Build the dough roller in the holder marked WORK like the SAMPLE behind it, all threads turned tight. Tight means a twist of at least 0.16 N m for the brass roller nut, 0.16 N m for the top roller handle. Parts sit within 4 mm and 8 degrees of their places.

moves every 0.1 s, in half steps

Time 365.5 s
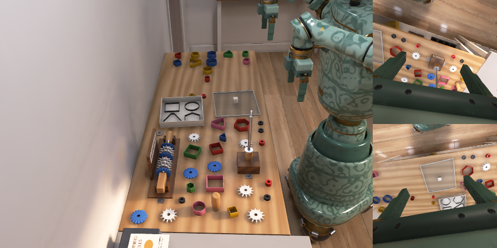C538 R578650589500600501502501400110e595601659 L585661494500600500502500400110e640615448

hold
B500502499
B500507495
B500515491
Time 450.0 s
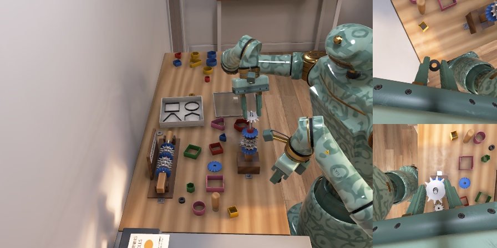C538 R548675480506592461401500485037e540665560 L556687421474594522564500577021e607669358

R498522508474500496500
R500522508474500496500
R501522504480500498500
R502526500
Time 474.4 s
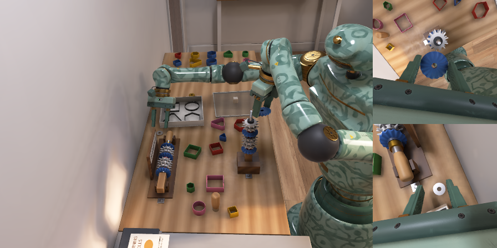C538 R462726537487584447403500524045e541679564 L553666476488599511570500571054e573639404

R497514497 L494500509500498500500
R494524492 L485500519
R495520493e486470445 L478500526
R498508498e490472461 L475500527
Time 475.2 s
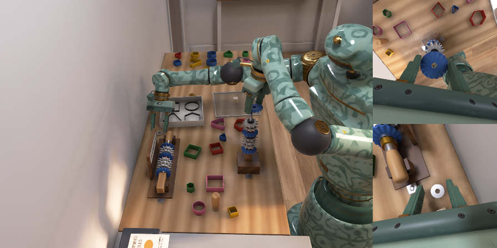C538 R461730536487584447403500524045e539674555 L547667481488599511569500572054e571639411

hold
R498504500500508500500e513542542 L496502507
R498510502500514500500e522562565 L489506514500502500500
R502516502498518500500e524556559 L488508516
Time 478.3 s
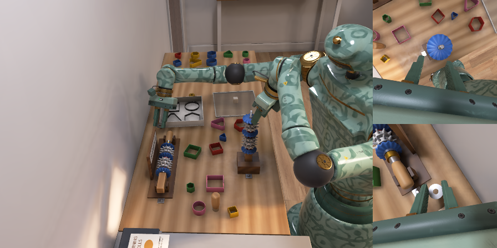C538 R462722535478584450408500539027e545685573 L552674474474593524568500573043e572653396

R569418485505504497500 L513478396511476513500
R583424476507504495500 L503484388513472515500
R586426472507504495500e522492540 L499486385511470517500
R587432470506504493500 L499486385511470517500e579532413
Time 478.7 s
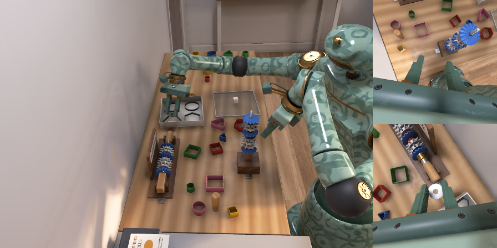C538 R478705531478587456409499542027e551683585 L554670451459587526553500585043e586655374

R590436467506504493500 L497486387510470519500
R590438463507504495500 L496488392508472518500
R591440461507504495500 L498486401507474516500
R591442461508504494500 L499488422504480511500
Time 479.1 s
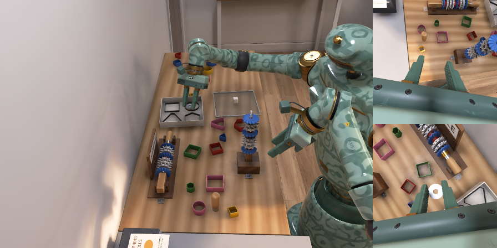C538 R497692524479590461411499546027e553679590 L553667428443579522535499594043e604662359

R592446457508504494500 L500492447502486509500
R593448453505504495500 L500496473501492506500
R593450451505504495500
R591452453508504494500 L500500498
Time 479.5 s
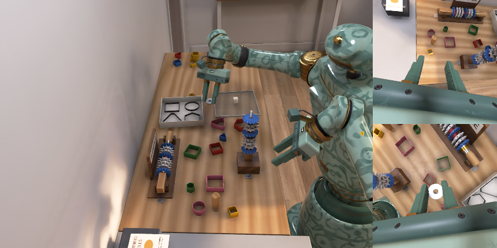C538 R516681514480592466413499549027e551672588 L553666421438576519529500596043e611664356

R593452451508504494500 L500500500
R594454447506504493500
R594456447505504495500e477448450
R594458447505504495500e480436442
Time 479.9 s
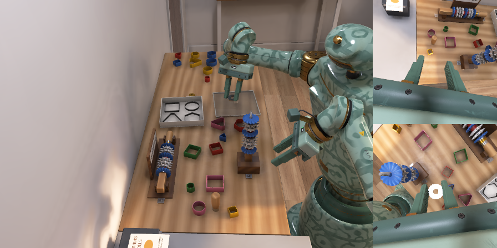C538 R535672504482594472415499552027e545662578 L553666421438576518529500596043e610664356

R592458445508504494500e482434436
R581466440508504494500e483440429
R561478438506504493500e488452427
R529494445503504495500e490476436
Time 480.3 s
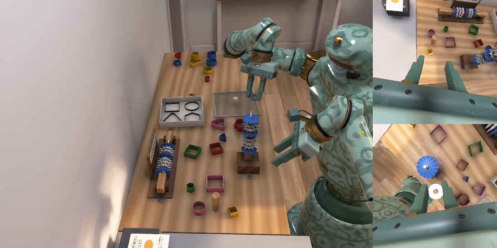C538 R552666492485596478417499555027e542650564 L553666421438576518529500596043e610664356

R501508459503502497500
R493510478
hold
hold
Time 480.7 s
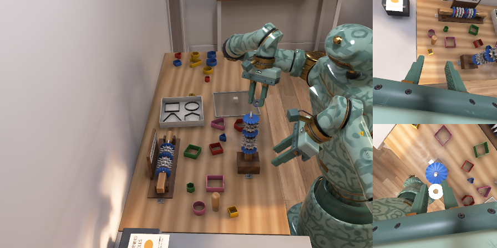C538 R552667486486597479417500556027e541649558 L553666421438576518529500596043e610664356

hold
R491498496
R482496490
R479498483
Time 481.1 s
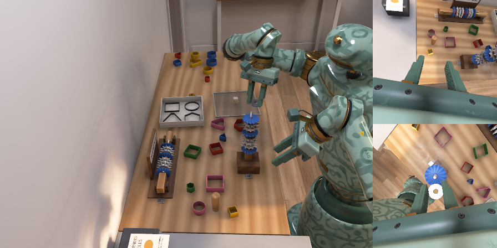C538 R550667485486597479417500556027e541649558 L553666421438576519529500596043e610664356

R482500480
R488504481500500500500
R491506484
R494508488
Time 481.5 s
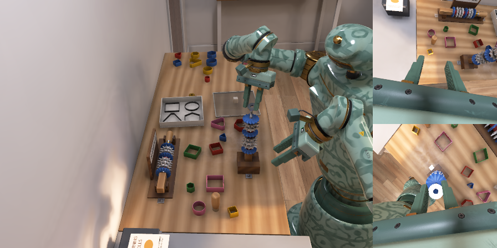C538 R546668481486597480417500556027e541649555 L553666421438576518529500596043e610664356

R497510495
R500516498
R500520500
R500520498
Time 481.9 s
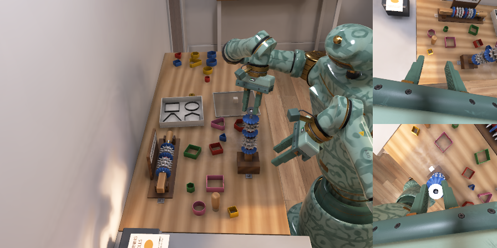C538 R546671481486597479417500556027e540651555 L553666421438576519529500596043e610664356

R498520498
R500518498
R500514500
R502510500498500502500
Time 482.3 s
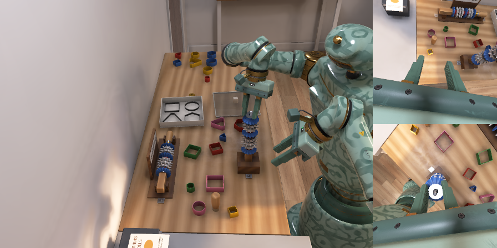C538 R546675480486597479417500556027e540654555 L553666421438576519529500596043e610664356

R502508502492500506500
R503506505483500513500
R505502507474500517500
R503500505476500517500
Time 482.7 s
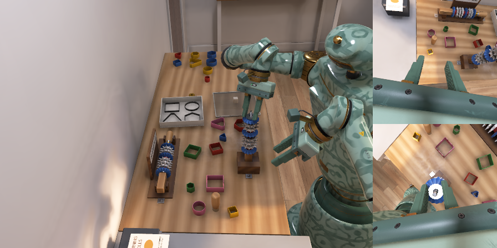C538 R546676481478592468417500556027e540660560 L553666421438576519529500596043e610664356

R502500502480500514500
R502500500483500513500e503532515
R502500500483500511500
R500500500490500506500
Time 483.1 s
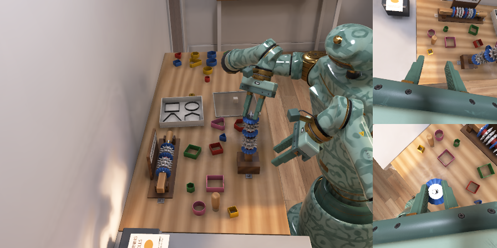C538 R546676481470584456417500556027e540667564 L553666421438576519529500596043e610664356

R500502500
hold
hold
hold
R502500500500500500517 L488514506497502493500
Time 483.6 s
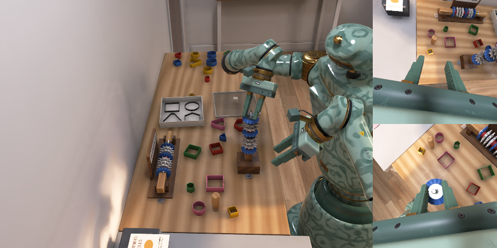C538 R546677481469584455417500556027e540668564 L553666421438576519529500596043e610664356

R503498503 L477532511495504487500
R509492514 L461552518494506480500
R520480531 L450564521491508475500
R528474556502498498500 L443574526490510471500
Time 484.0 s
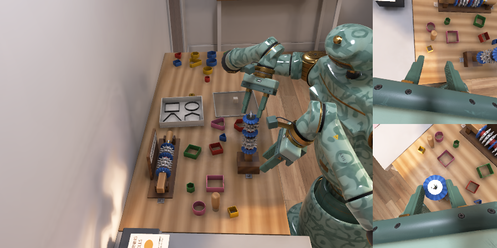C538 R548675484469584454417500556044e541666566 L545676424450585517533500594043e601667361

R524476577505494497500 L438578529488510471500
R500496592512486494500 L436582529486510470500
R473518601517480489500 L436582529487510468500
R460532604519478488500e556524599 L434582528486510470500
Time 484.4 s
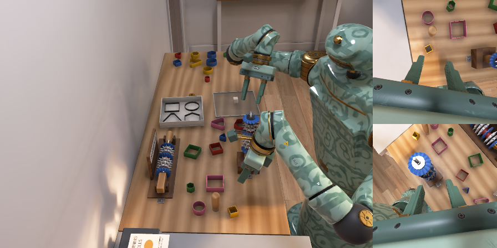C538 R548674502477588458412500548044e548667583 L532694430473596512540499592043e587672372

R456536603519478490500e559518585 L435578526486510472500
R457538601520478492500 L439572523485510474500
R457538599520480494500 L448564521487508477500
R455538599517482496500 L459552517490506481500
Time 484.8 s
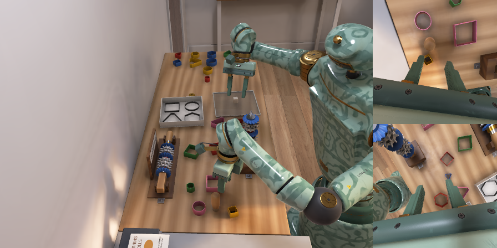C538 R538682524489594468406500534044e561669601 L519709435494600504546499589043e575675389

R455540599517482496500 L471536512492504488500
R456540597517482496500 L485518505495502495500
R456542597517484498500
R456544597515486499500
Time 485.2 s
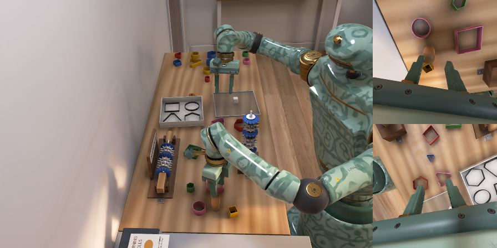C538 R529691545496597478402501521044e571668609 L515715436501600500548500588043e572676396

R456546597515486499500
R456546595515486499500
R454548594515488499500
R454548592514488501500
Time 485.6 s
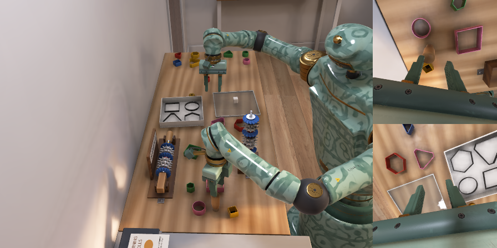C538 R519701565499599487401501511044e576668613 L515715436500600500548500588043e572676396

R454550592512490501500
R454552592512490501500
R453552590510492500500
R453554588510492502500
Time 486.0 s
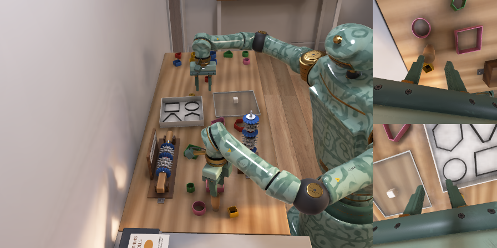C538 R509712585501600494400501504044e577669613 L515715436500600500548500588043e572676396

R455554588508492502500
R457552582508494502500
R461548571506496501500
R469536555506496501500
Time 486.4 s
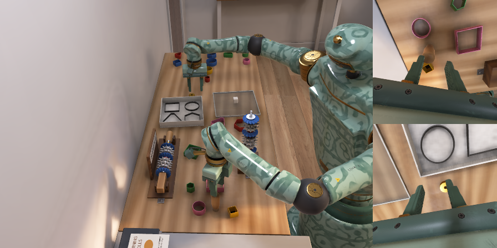C538 R501724603501600498400501500044e573672610 L515715436500600500548500588043e572676396

R479524538
R488512518 L502498500
hold
hold
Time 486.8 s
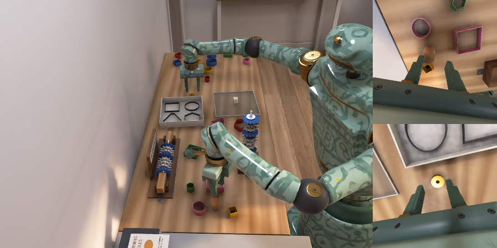C538 R498727608501600499400501498044e570673609 L515715436500600500548500588043e572676396

R500498500
hold
R500502500 L500500498
R497514497 L494502488500502500500
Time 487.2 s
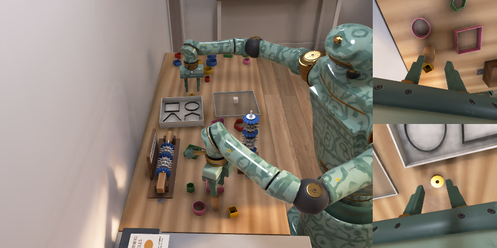C538 R498727608500600500400500498044e570673609 L515715436500600500548500588043e572676396

R492528498 L488508479
R492536498502500500500 L491520484
R496532499 L497532493
R500522500 L500542498e508538502
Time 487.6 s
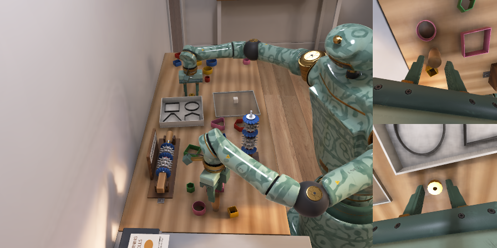C538 R496734608500600500400500498044e569676607 L513719433501600500549500587043e572679395

R500510500 L500546500500500502500
R500504500 L502546500
R500502500500500502460 L502538500
R500502500500500502460 L500524500
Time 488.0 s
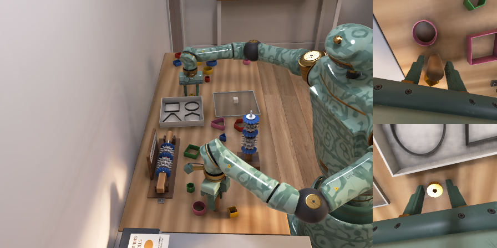C538 R496736608500600500400500498039e569676607 L514728433500600500549500587043e574687396

R500502500500500500461 L500510502
hold
L502500500
L500500500500500500490
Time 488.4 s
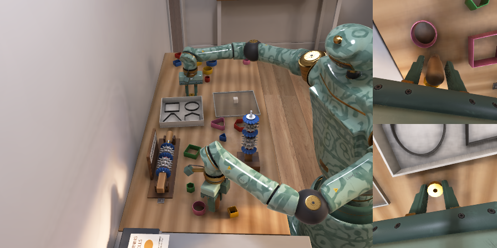C538 R496736608500600500400500498029e569676607 L514730433500600500549500587043e574688397

L500500500
hold
hold
L500498500500500500467
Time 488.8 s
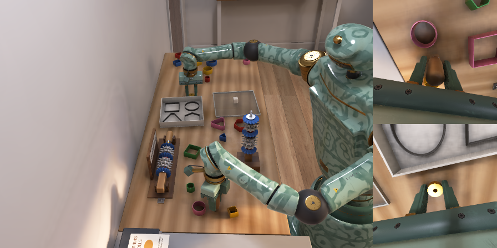C538 R496736608500600500400500498029e569676607 L514730433500600500549500587033e574688397

hold
hold
hold
R502482500 L502480500
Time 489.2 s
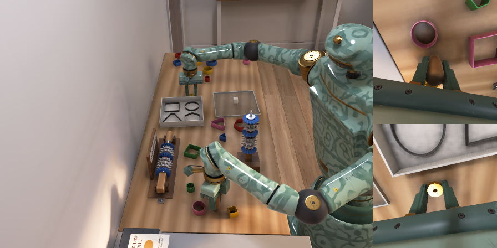C538 R496736608500600500400500498029e569676607 L513730433500600500549500587027e574688397

R503460495 L506458499
R511436480498502502500 L524436493500496500500
R521422460494504501500 L544426485500494500500
R530420439492506500500 L565426478500492500500
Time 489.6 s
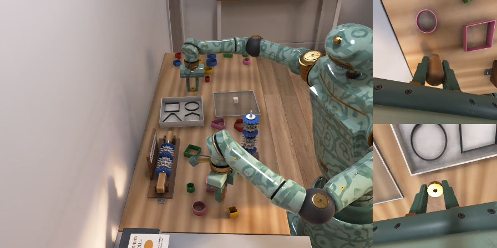C538 R499722602499600498400499501029e571672609 L519716432499600500546501589027e575680391

R536424424490506500500 L580432473500488498500
R540428415490506500500 L591436469501488496500
R542430413490508498500 L591436469501488496500
R542432413488508499500 L591434471498488498500
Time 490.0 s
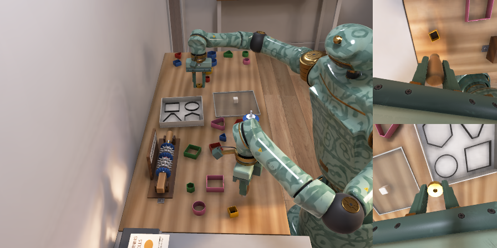C538 R507707584499600492400499506029e575668612 L537703426499600500538500592027e583669376

R541434411488508499500 L590434473498486498500
R541436409488508499500 L584440474500488498500
R542440405488508499500 L575446476500490498500
R544442403488508499500 L560458481500492498500
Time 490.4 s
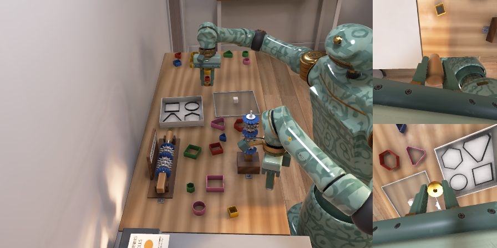C538 R515694565497599484401499512029e574666611 L554690421499600500531500595027e595657366

R544446405490508500500 L542470487500494498500
R544448403489508502500 L522484493
R545452401487508501500
R545454401487508501500
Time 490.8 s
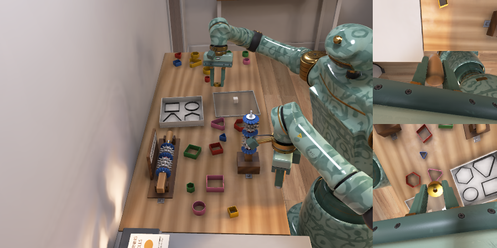C538 R525683545495597477402499518029e569665608 L558688419500600500529500596027e599654364

R545458400488508499500 L502498500
R546460398487508501500
R546462398489508502500
R546466396489508502500
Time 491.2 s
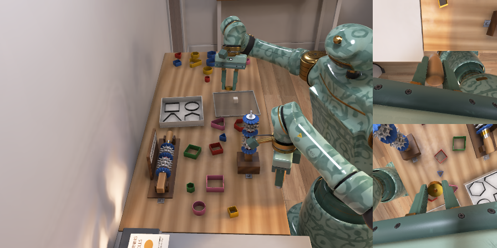C538 R534675524492595470403499525029e559665598 L558688419500600500529500596027e599654364

R546470396487508501500
R548472396487508501500e443502415
R548474396489508502500e446498406
R545480401489506502500e455494408
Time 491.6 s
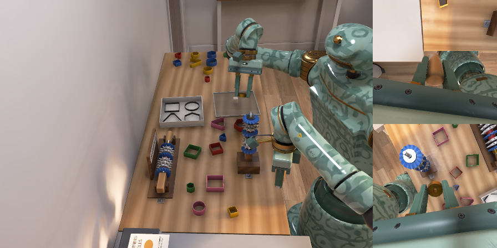C538 R544670502488593464405500531029e547664581 L558688419500600500529500596027e599653364

R541484411491506504500e464492414
R532488431493504503500
R523492452494504501500
R512494476
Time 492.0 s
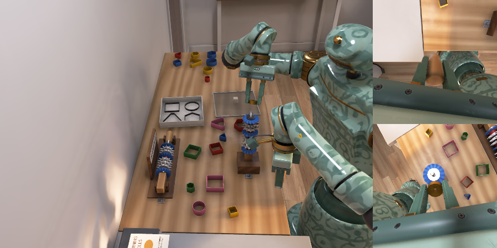C538 R550668489485591460406500534029e541662566 L558688419500600500529500596027e599654364

R504498493
hold
hold
R502498500
R499498496
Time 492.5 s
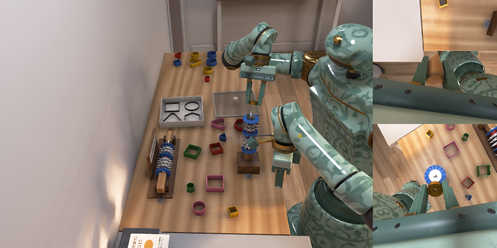C538 R550668488485591460406500534029e541662565 L558688419500600500529500596027e599654364

R498498491
R496498491
R496498491
R496498491
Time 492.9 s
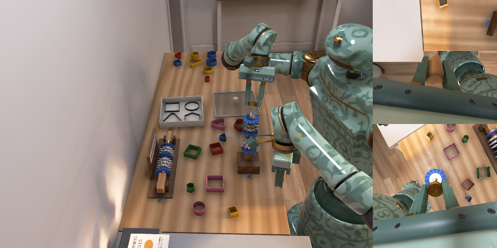C538 R549668486486591460406500534029e540662563 L558688419500600500529500596027e599654364

R496500491
R496502489
R496502489
R498502489
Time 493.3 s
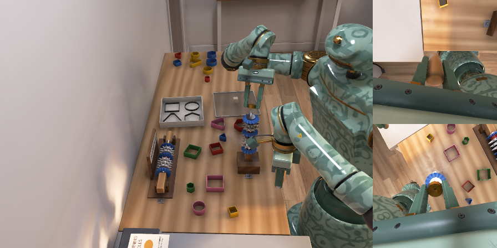C538 R548668484486591460406500534029e540662562 L558688419500600500529500596027e599654364

R499502494
R500504498
R500504500
R502504500
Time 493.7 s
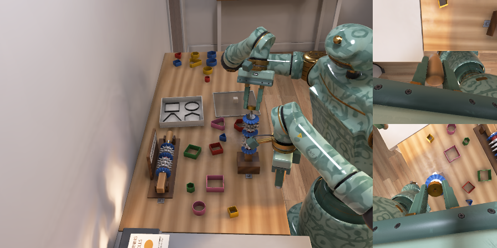C538 R548669483486591460406500534029e540663561 L558688419500600500529500596027e599654364

R502506500
R502506500
R502506500
R502506500
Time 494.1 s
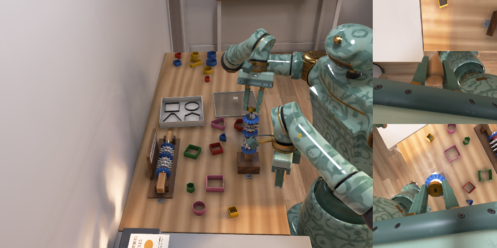C538 R548671483485590460406500534029e540664561 L558688419500600500529500596027e599654364

R500506500
R500498500
hold
hold
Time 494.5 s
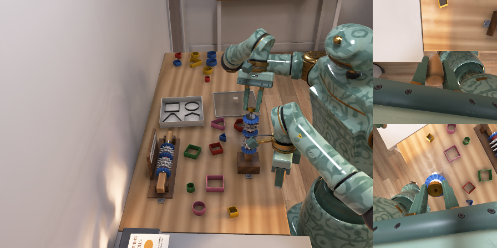C538 R548671483486591460406500534029e540664561 L558688419500600500529500596027e599654364

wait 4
R500498498
R497498493
R498498491502500500500
R499498494515500495500
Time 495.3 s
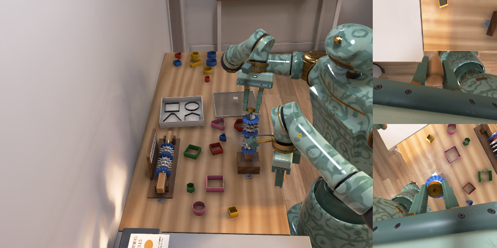C538 R547671482486591461406500534029e540663560 L558688419500600500529500596027e599654364

R500498498529500490500
R502500500536500488500
R502500500536500488500
R503500503536500488500
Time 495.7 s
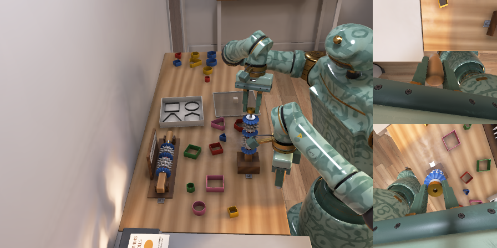C538 R547671482494598483406500534029e540651554 L558688419500600500529500596027e599654364

R503500503534500487500e513438470
R502502502522500493500
R502502502
R503504505
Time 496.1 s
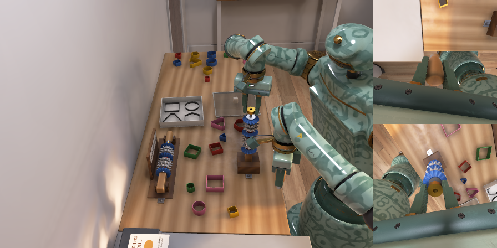C538 R547672482499600500406499534029e542643549 L558688419500600500529500596027e599654364

R502504502
hold
hold
hold
hold
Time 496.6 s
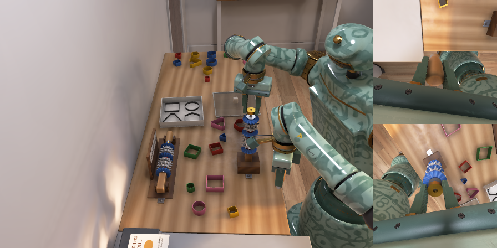C538 R547672482499600500406499534029e542644550 L558688419500600500529500596027e599654364

R502506500
R502512500
R502514500
R502512500
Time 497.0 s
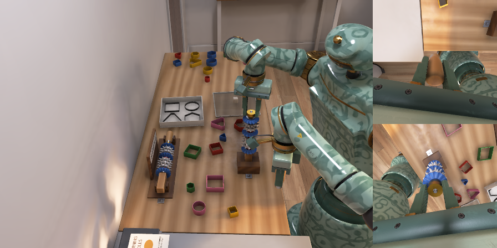C538 R547675482499600500406499534029e541645550 L558688419500600500529500596027e599654364

hold
R500504500500506498500
R500504502500540498500
R502504502500578498500e498508502
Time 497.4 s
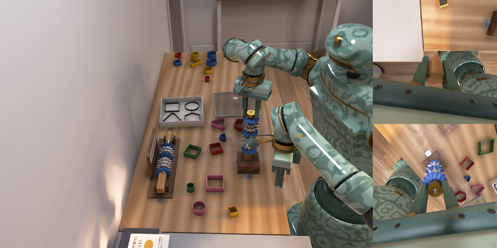C538 R547675482500600500414500551029e541646550 L558688419500600500529500596027e599654364

R502504500500598500500
R502504500500604498500e498508500
R502504500498604498500e500502502
R502504500498602498500
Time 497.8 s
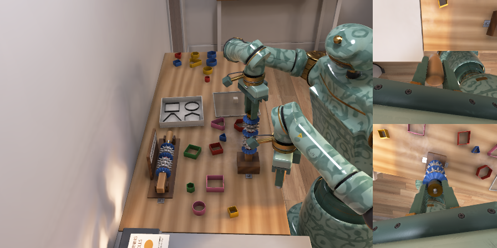C538 R547675483499600500472500596029e541646550 L558688419500600500529500596027e599654364

R502504500498602498500e498506498
R500504498498604498500e500502500
R502504498498602500500
R502504498498602500500e498506500
